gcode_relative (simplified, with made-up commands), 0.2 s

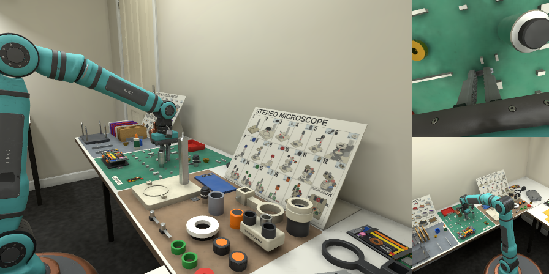R 555 -355 796, -1 1 -100, -74 67 1, 13. Base. Camera -507 -795 1182, 94 22 -24, 23 -97 0

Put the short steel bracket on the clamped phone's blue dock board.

G91 G1 X-0.7 Y-0.2 Z-5.3
